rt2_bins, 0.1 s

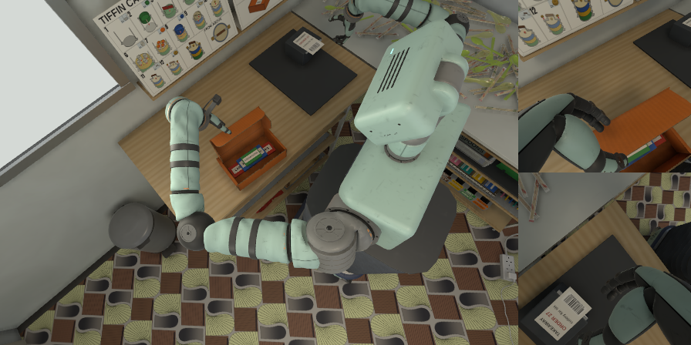R 404 -502 978, 80 -17 -57, -56 12 -82, 58, tips 13 4 104, 18 74 105, 4 74 105. L 500 68 1022, -55 -24 -80, -82 32 47, 42, tips 12 -12 104, 17 -66 105, 3 -67 105. Base. Camera 119 337 1764, 26 -25 -93, -84 -54 -9

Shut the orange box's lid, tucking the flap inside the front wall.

0 128 128 128 128 128 128 72 128 128 128 128 128 128 128 128 128 128 120 126 129 128 128 124 128 128 128 128 128 128 128 128 128 128 128 128
